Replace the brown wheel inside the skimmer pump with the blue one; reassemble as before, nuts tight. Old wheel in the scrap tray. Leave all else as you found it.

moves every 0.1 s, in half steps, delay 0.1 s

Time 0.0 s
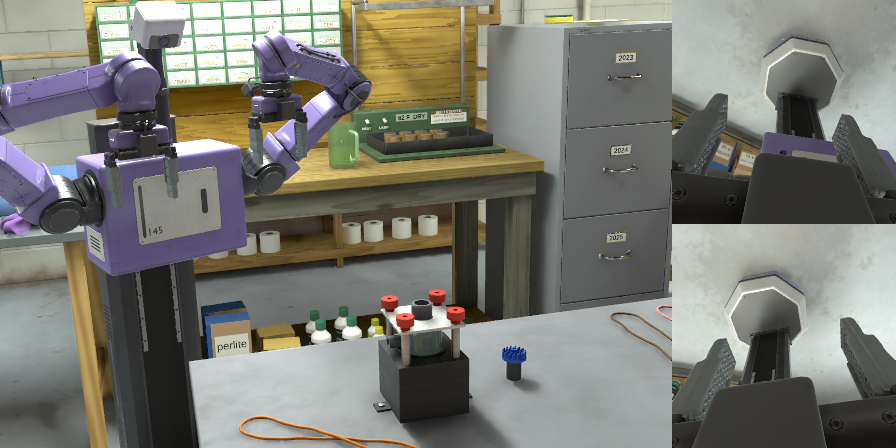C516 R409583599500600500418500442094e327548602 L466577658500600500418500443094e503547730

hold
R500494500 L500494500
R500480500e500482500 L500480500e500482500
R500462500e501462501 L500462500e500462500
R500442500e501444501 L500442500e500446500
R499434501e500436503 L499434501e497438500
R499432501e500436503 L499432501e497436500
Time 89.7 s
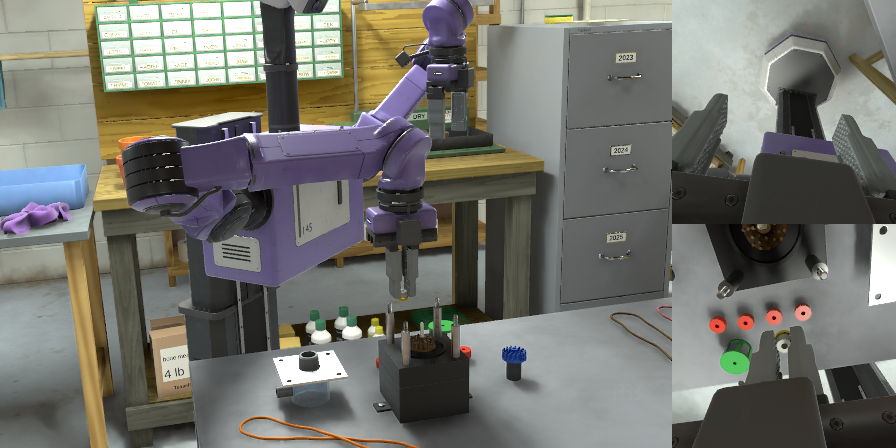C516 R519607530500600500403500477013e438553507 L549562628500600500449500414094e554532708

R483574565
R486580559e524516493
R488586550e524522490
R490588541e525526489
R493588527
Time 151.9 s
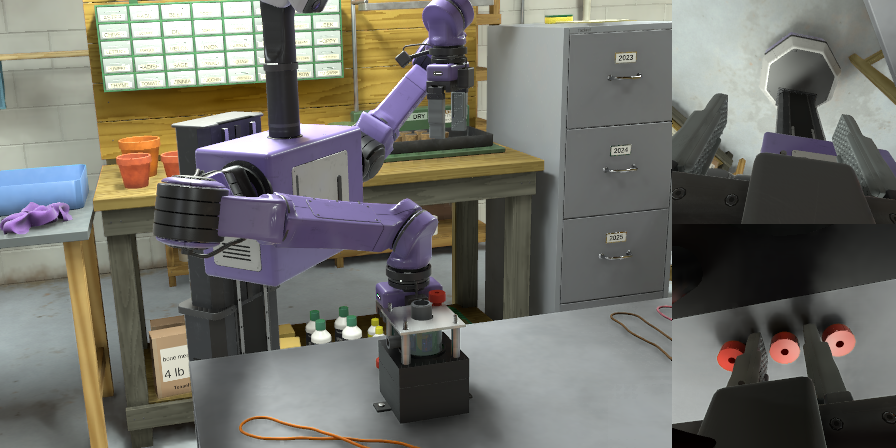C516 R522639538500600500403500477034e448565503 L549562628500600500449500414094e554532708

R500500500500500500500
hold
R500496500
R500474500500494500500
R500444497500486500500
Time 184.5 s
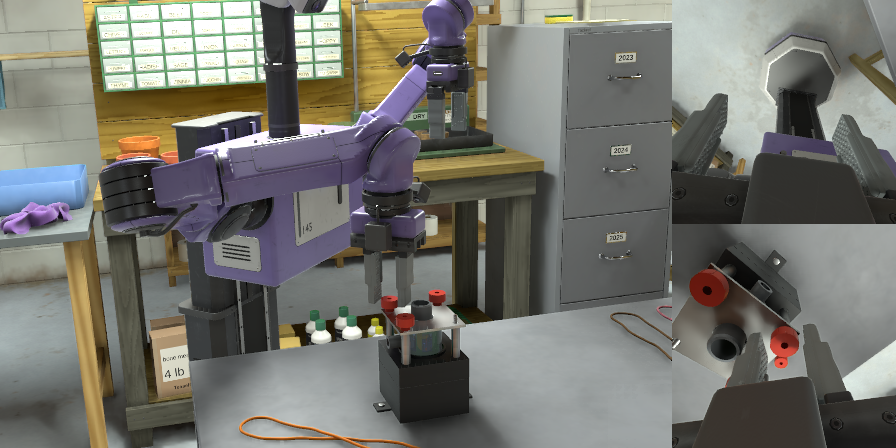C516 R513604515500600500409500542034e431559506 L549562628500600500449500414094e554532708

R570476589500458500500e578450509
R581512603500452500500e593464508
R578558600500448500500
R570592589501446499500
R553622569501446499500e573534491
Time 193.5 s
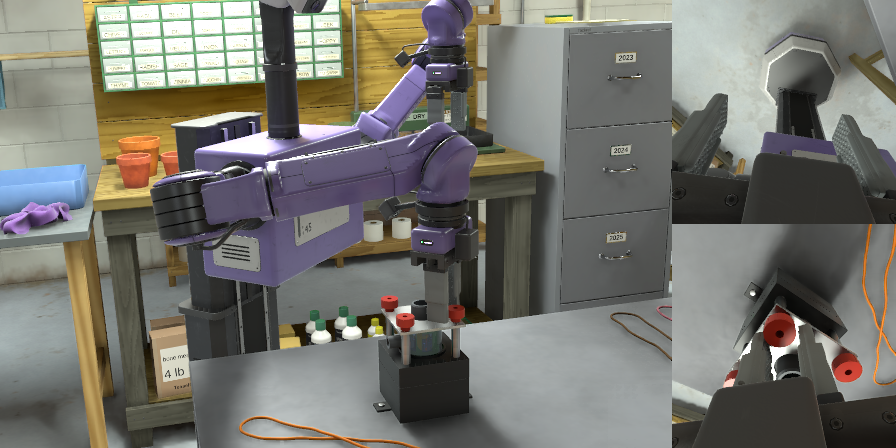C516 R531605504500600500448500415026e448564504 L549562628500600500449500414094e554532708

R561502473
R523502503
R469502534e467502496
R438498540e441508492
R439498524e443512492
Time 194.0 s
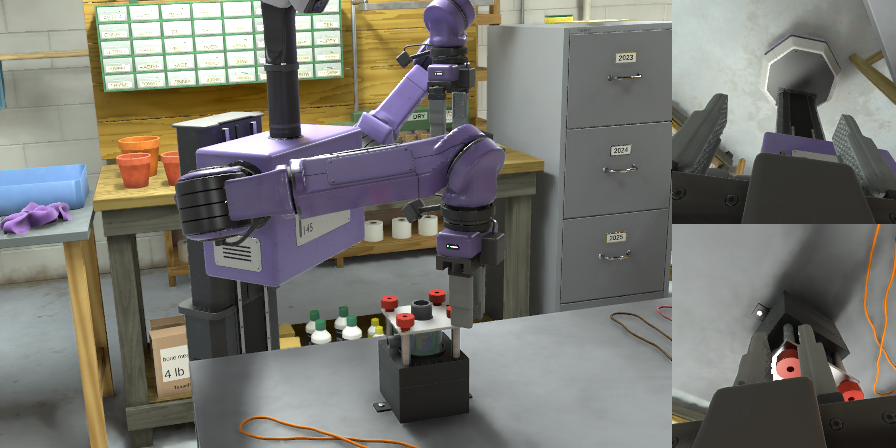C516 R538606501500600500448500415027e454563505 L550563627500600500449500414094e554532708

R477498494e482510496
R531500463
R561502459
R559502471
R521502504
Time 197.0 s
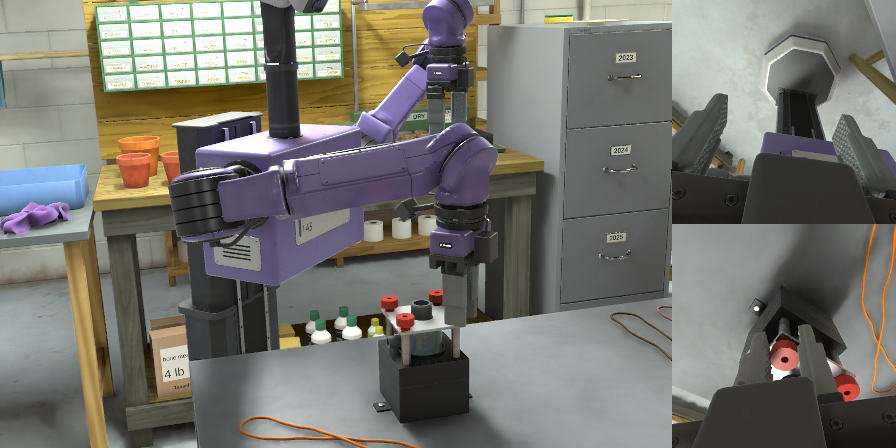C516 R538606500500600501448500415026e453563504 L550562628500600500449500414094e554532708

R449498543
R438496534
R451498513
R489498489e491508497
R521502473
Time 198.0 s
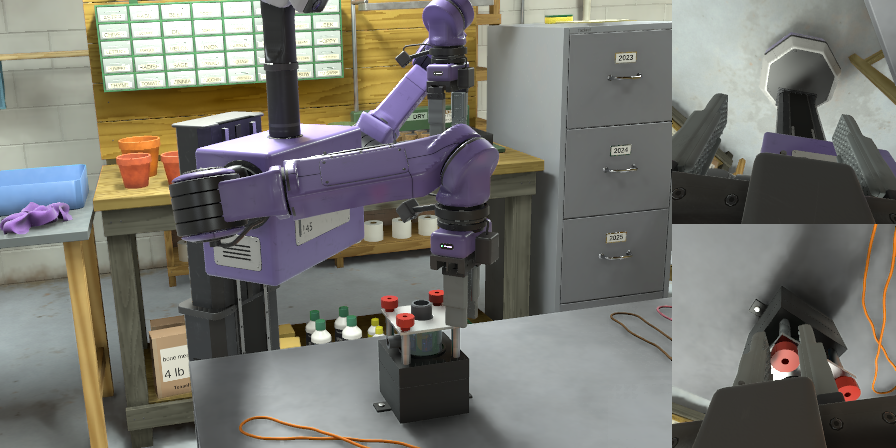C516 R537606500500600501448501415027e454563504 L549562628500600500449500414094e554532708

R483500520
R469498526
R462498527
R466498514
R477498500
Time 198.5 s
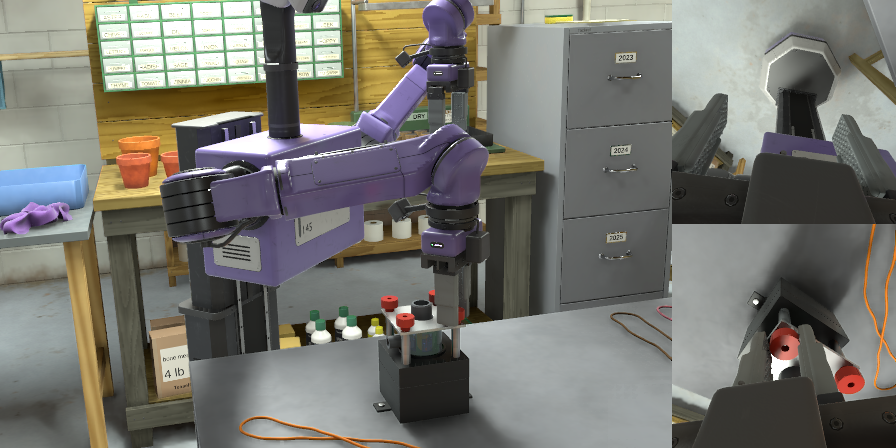C516 R533606503500600500448500415026e451563504 L549562628500600500449500414094e554532708

R498500484e499508499
R515502479e517506500
R523502483
R518502490
hold
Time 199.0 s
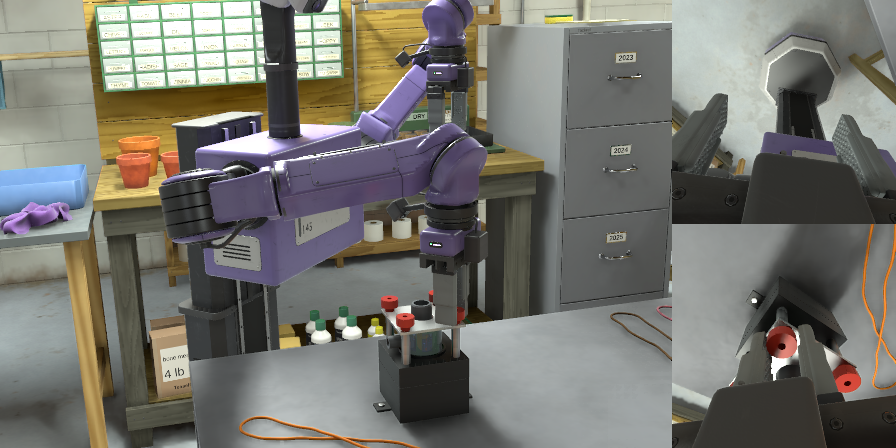C516 R534606502500600500448500415027e450564504 L549562628500600500449500414094e554532708

hold
R501500501
R501500501500500500474
hold
hold
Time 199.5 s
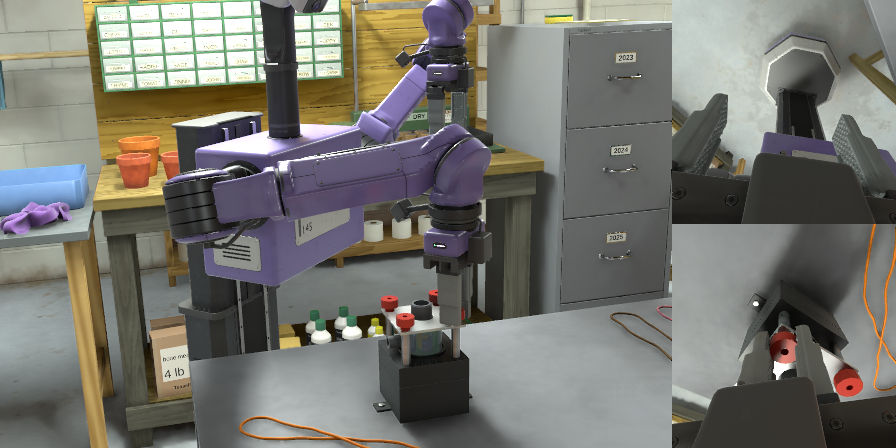C516 R535606502500600500448500415022e452563504 L549562628500600500449500414094e554532708

hold
R499500499500506500500
R499500499500540500500
R499500499500580500500
R499500499500614500500e497478506
R500500500500632500500
R500500500500638500500e499478507
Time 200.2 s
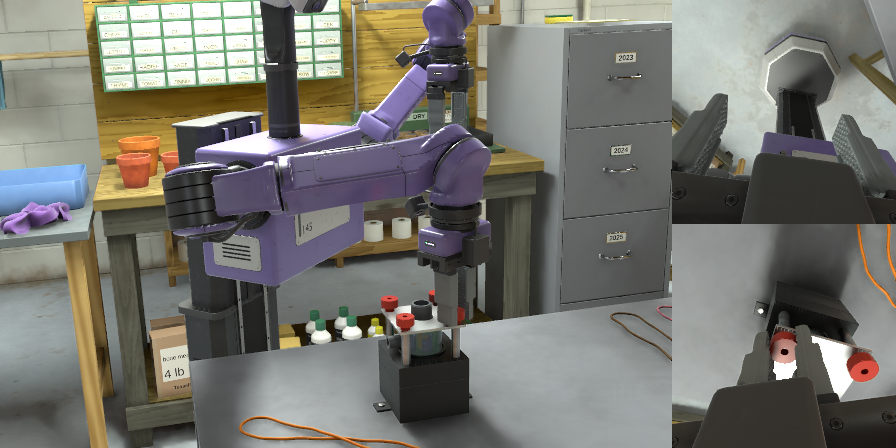C516 R535606502500600500420500441022e451561504 L549562628500600500449500414094e554532708

R501500499500640500500
R500500497500642500500e499476507
R499500499500636500500
R499500499500604500500
hold
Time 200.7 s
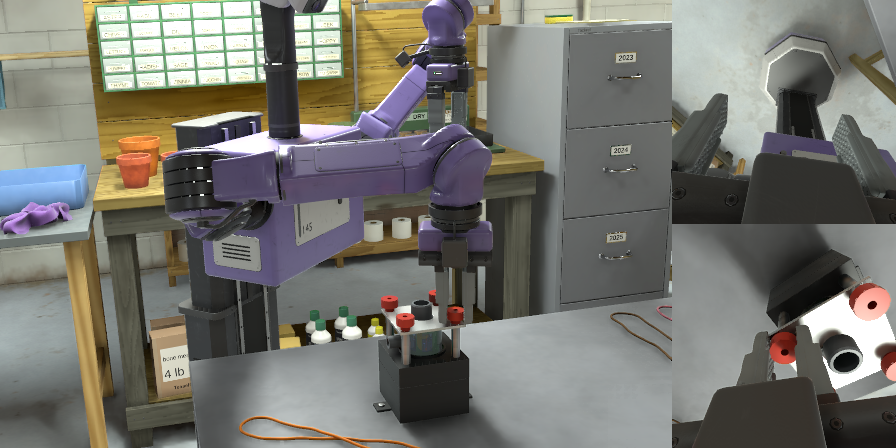C516 R535606502500600500403500524023e451557506 L549562628500600500449500414094e554532708

hold
hold
hold
hold
R500500500500504500500
hold
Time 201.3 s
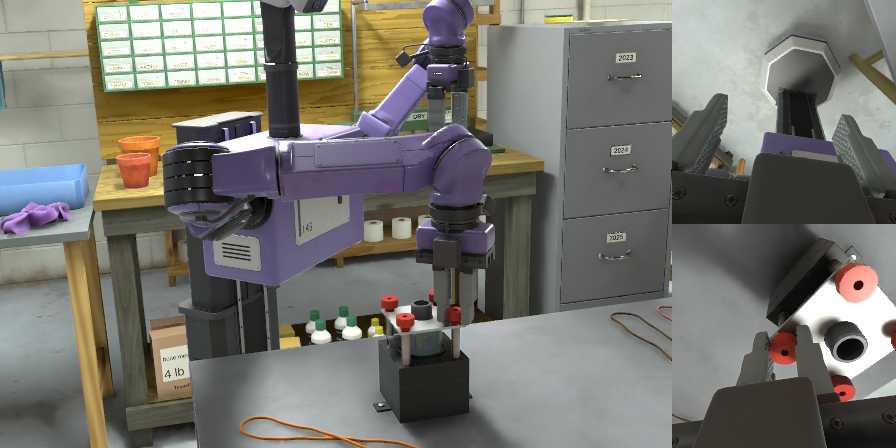C516 R535606502500600500409500542023e451555506 L549562628500600500449500414094e554532708

R500500500500504500511
hold
hold
hold
R500486500
R500466500
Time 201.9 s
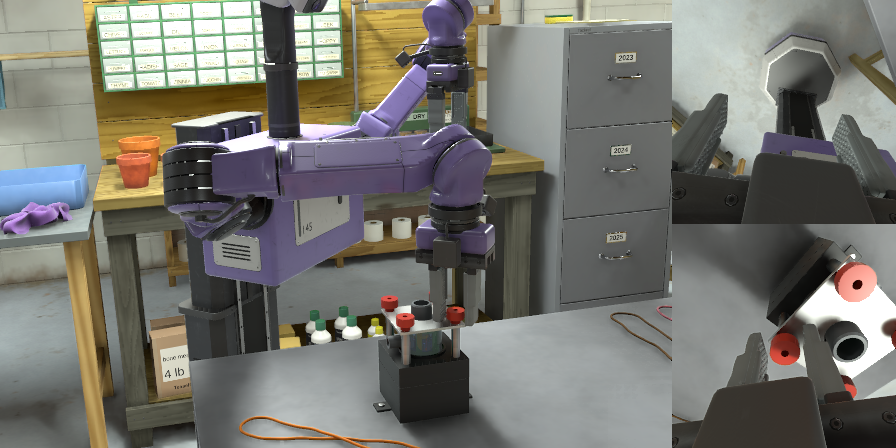C516 R535606502500600500410500543034e451555506 L549562628500600500449500414094e554532708

R494448509500500500511
R485444527e486484506
R469442554500500500530
R452438579
R441434597500500500520e446450523
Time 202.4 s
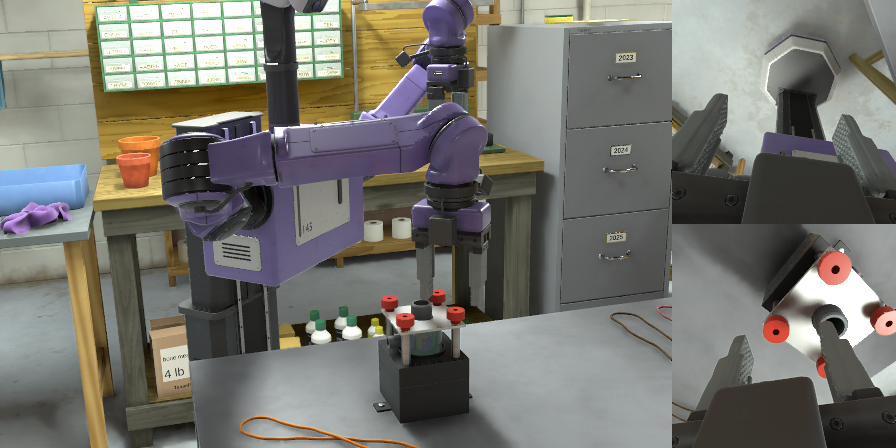C516 R534599504500600500410500543060e449552507 L549562628500600500449500414094e554532708

R434430606e441440531
R438436599500500500508
R448448584
R465466555
R480482531
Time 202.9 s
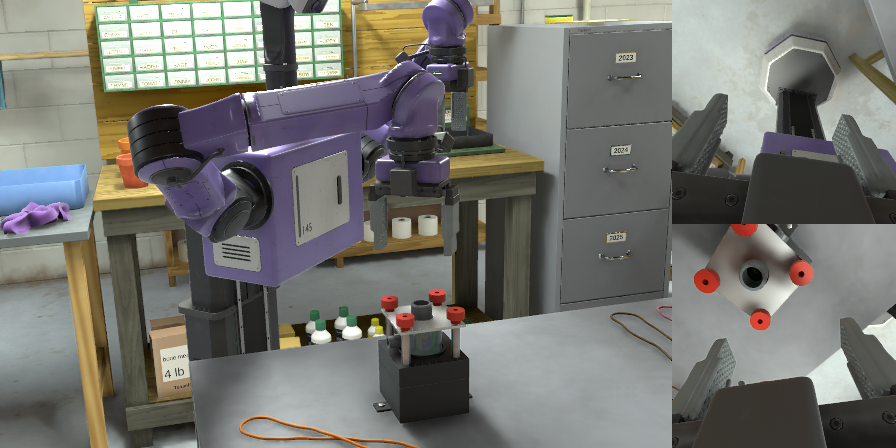C516 R522586523501600499410501543094e439543512 L549562628500600500449500414094e554532708

hold
hold
R499500501501500501500
hold
hold
hold
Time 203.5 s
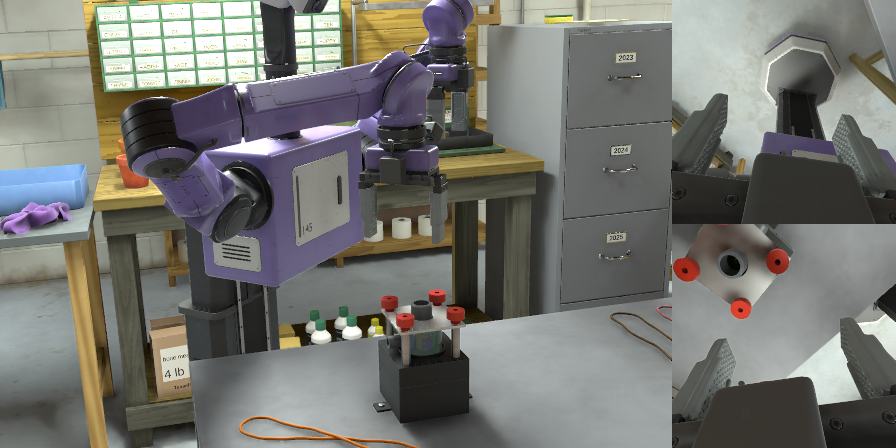C516 R520584527500600500410500543094e438542513 L549562628500600500449500414094e554532708

hold
hold
hold
hold
hold
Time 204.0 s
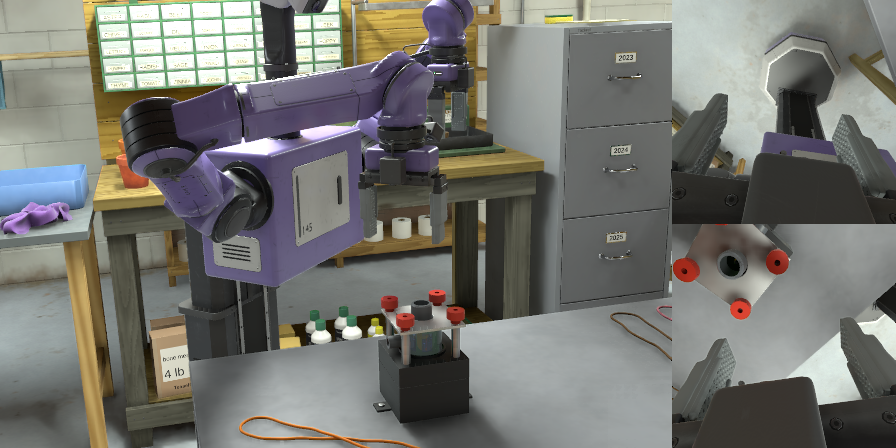C516 R519584527500600500410500543094e438542513 L549562628500600500449500414094e554532708

hold
hold
hold
hold
hold
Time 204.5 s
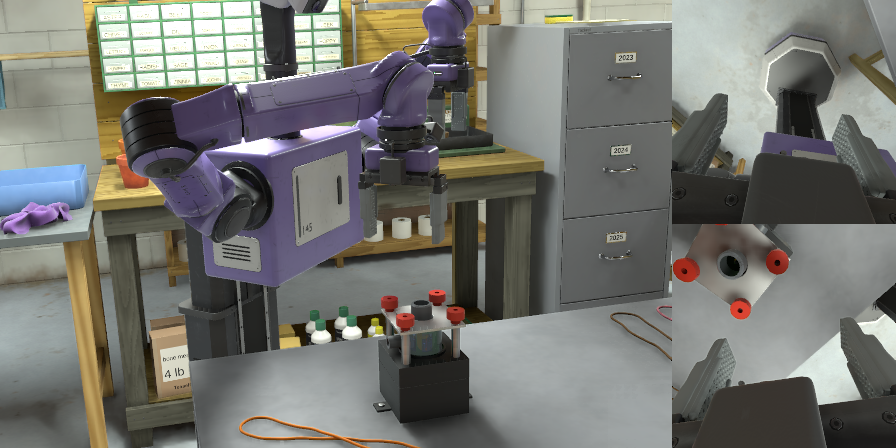C516 R519584527500600500410500543094e438542513 L549562628500600500449500414094e554532708

done
